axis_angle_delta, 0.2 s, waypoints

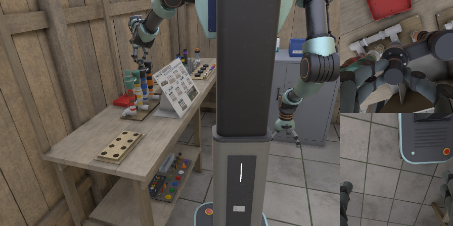R 119 -236 750, 0 0 -100, 0 100 0, 126, tips 0 -75 146, 12 74 147, -12 74 147. L 560 521 1091, 0 1 -100, 77 -64 -1, 17, tips 0 16 144, 12 -19 146, -12 -17 146. Base. Camera -932 138 1451, 89 14 -43, 11 -99 -8

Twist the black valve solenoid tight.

right position: 0.0 0.0 0.0
left position: -0.1 -0.1 -0.3; rotation: 0.00 0.00 -1.00 29.0; gripper: 0.2; thumb: 0.0 -3.1 -1.9; index: 0.0 2.7 -1.2; middle: 0.0 2.8 -1.3
base: 0.0 0.0 0.0
